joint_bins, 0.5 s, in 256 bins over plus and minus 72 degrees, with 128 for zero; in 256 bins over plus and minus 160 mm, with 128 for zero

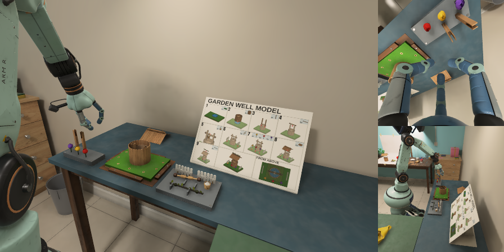R joints -35 3 118 -28 38 28, 384 213 160, 32 0 -95, 85 43 29, 32, tips 0 -24 147, 21 12 147, -21 12 147. Torso joints 184. Base. Camera -148 -398 454, 87 31 -37, 35 -94 4

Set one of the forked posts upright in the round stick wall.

110 136 123 103 132 131 59 128 128 128 128 128 128 128 128 128 128 128 128 128
